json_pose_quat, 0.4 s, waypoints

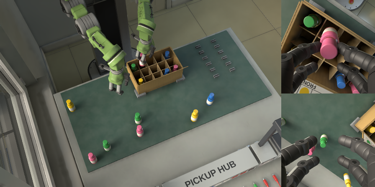R 583 -134 307, 0 0 -100, -69 73 0, 31, tips 19 -23 146, 18 23 147, -18 23 147, -18 -23 147. L 403 66 186, -3 -5 -100, -50 87 -3, 19, tips 18 19 146, 18 -16 147, -18 -24 147, -18 23 147. Base. Camera 1333 -285 1647, -45 15 -88, 39 92 -4
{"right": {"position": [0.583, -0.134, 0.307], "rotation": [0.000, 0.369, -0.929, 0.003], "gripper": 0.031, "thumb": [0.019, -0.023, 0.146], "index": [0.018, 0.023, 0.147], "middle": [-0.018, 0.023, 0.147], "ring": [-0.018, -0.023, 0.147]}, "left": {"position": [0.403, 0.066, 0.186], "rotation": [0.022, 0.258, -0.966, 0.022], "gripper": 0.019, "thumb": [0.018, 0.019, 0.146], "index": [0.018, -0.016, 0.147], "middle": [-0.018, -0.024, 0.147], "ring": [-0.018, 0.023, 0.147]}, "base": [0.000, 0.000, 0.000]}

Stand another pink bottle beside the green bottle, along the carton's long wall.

{"right": {"rotation": [0.001, 0.370, -0.929, 0.003], "index": [0.018, 0.023, 0.146], "middle": [-0.018, 0.022, 0.147], "ring": [-0.018, -0.022, 0.147]}, "left": {"position": [0.403, 0.065, 0.130], "rotation": [0.021, 0.258, -0.966, 0.025], "gripper": 0.004, "thumb": [0.018, 0.011, 0.143], "index": [0.018, -0.004, 0.143]}}
